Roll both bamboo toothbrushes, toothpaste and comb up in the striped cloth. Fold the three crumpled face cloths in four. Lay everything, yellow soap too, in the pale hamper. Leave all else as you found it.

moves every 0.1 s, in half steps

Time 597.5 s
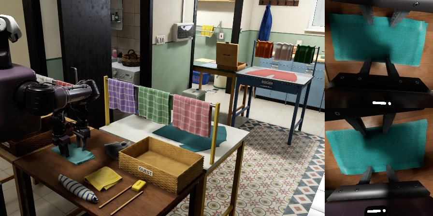C520 R382708631492599491426500568042e410601576 L365708612508599509574500433041e307610648

R499504497
L499500497498500499500
L499498497
hold
hold
R500500496 L501500498
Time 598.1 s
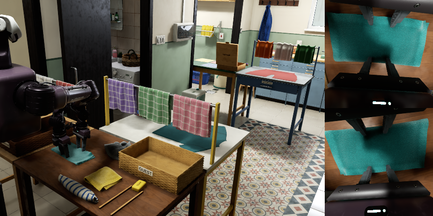C520 R382709631492599491426500568042e410602576 L365709612509599508574499433041e306610648

R500504496 L501502498
R500506496
R499506495 L499502497
hold
R500504496 L501502498
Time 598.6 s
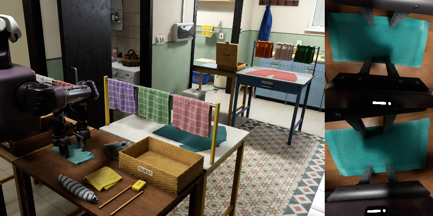C520 R382709631492599491426500568042e410602576 L365709612509599509574499433041e306611648

hold
R499504495500500500493 L501502498500500500495
hold
L501502498
R500504496499500502504
L499504497
